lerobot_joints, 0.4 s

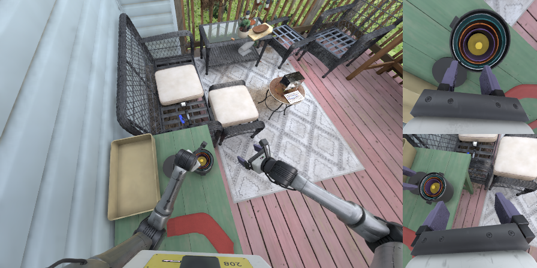R joints 11 60 -47 129 -155 42 29, 400 -217 244, 59 44 -68, 60 -80 0, 94. L joints -2 -3 -25 112 -2 -98 153, 377 48 155, 20 -13 -97, -77 -63 -7, 46. Torso joints 548. Base. Camera 219 2 873, 40 1 -92, 4 -100 0
{"right_j1.pos": 10.9, "right_j2.pos": 60.4, "right_j3.pos": -47.0, "right_j4.pos": 128.9, "right_j5.pos": -155.1, "right_j6.pos": 41.6, "right_j7.pos": 29.4, "right_grip.pos": 100, "left_j1.pos": -2.0, "left_j2.pos": -3.4, "left_j3.pos": -25.2, "left_j4.pos": 111.9, "left_j5.pos": -1.9, "left_j6.pos": -97.9, "left_j7.pos": 152.9, "left_grip.pos": 49, "t1.pos": 547.8, "forward.pos": 0.0, "left.pos": 0.0, "turn_left.pos": 0.0}

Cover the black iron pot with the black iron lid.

{"right_j1.pos": 10.9, "right_j2.pos": 60.5, "right_j3.pos": -47.0, "right_j4.pos": 128.9, "right_j5.pos": -155.2, "right_j6.pos": 41.5, "right_j7.pos": 29.4, "right_grip.pos": 100, "left_j1.pos": -14.3, "left_j2.pos": -7.0, "left_j3.pos": -15.5, "left_j4.pos": 120.8, "left_j5.pos": -4.6, "left_j6.pos": -83.4, "left_j7.pos": 152.8, "left_grip.pos": 49, "t1.pos": 548.4, "forward.pos": -0.2, "left.pos": 0.0, "turn_left.pos": 0.0}
